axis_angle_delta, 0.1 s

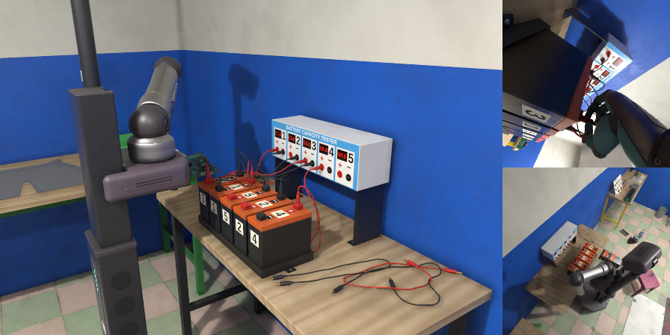R 275 62 1020, -2 -100 -6, 99 -3 14, 0, tips 12 38 105, 19 57 108, 7 45 63, -10 43 55, -22 42 51. Base. Camera -312 -1192 1502, 49 81 -32, 85 -53 -2

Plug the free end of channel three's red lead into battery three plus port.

position: -0.1 0.0 -0.5; rotation: 0.01 1.00 -0.04 0.2; thumb: 0.7 1.6 -1.0; index: 0.4 -1.8 -1.2; middle: 0.0 0.0 0.0; ring: 0.0 0.0 0.0; little: 0.1 -0.1 0.1
base: 0.0 0.0 0.0
